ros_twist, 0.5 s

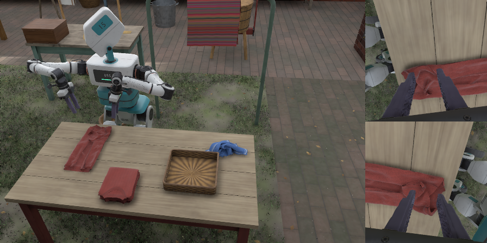R 379 -142 982, -2 22 -98, -99 -10 0, 44. L 380 128 982, 2 -21 -98, 99 10 0, 44. Base. Camera 1817 936 2106, -77 -20 -60, -23 97 -3

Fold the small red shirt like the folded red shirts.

right_twist: {linear: {x: 0.000, y: 0.002, z: 0.000}, angular: {x: 0.00, y: 0.00, z: 0.00}}
right_gripper: {position: 0.044}
left_twist: {linear: {x: -0.001, y: 0.003, z: 0.000}, angular: {x: 0.00, y: 0.00, z: 0.00}}
left_gripper: {position: 0.043}
cmd_vel: {linear: {x: 0.000, y: 0.000}, angular: {z: -0.075}}
